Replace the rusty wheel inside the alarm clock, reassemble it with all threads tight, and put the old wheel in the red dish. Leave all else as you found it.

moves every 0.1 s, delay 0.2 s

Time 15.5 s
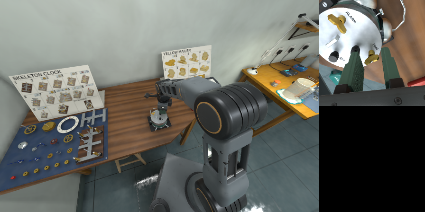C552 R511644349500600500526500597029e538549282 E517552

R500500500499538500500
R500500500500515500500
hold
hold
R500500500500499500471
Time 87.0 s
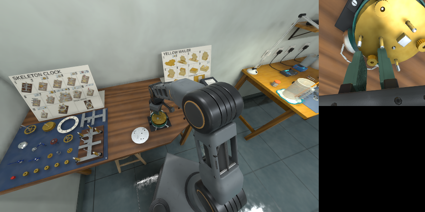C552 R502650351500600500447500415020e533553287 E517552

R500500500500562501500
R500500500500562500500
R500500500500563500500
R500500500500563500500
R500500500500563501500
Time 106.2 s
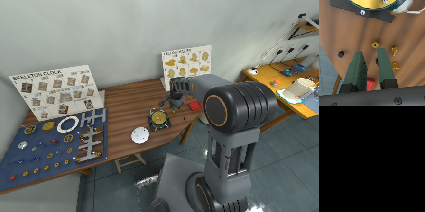C552 R527644354500600501441499581020e544549284 E517552

R481498477500561501500
R482504478500560501500
R484508480500557501500
R488511486499546500500
R493511492499532500500
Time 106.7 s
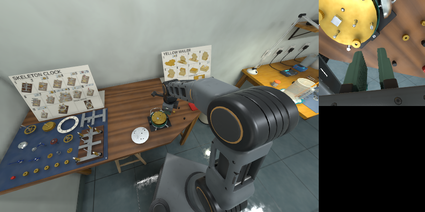C552 R518641343500600500544500590020e542545275 E517552

R497507496500517500500
hold
hold
hold
R500506501
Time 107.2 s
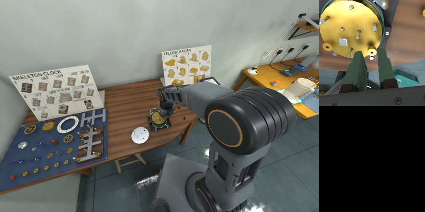C552 R514645339500600500582500557020e541545275 E517552

R500512501
R500515501
R501512500500500500480
R501507500
hold
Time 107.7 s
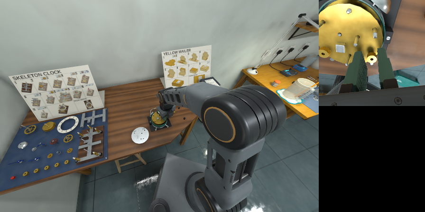C552 R514649339500600500582500557020e540546277 E517552

hold
hold
hold
R500500500500496500500
R500500500500475500500
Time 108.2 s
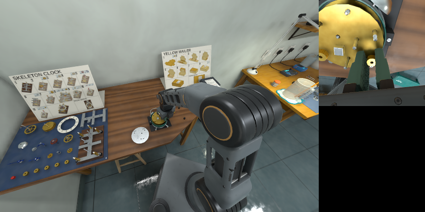C552 R514650339500600500582500557013e539547278 E517552

R500500500500452500500
R500500500500440500500
R500500500500438500500
R500500500500438500500
R500500500501438500500
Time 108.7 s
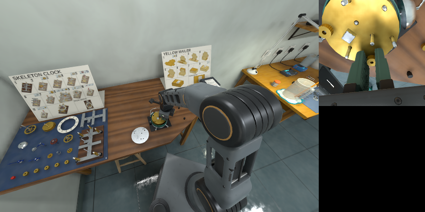C552 R514650339500600500528500596013e539547278 E517552

R500500500501437500500
R500500500500437500500
R500500500500437500500
R500500500501437500500
R500500500501437500500
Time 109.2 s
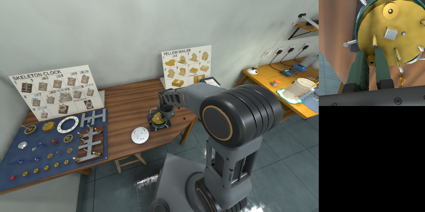C552 R514650339500600500426500567013e539547278 E517552

R500500500501437500500
R500500500500438499500
R500500500501438499500
R500500500501437500500
R500500500500437500500
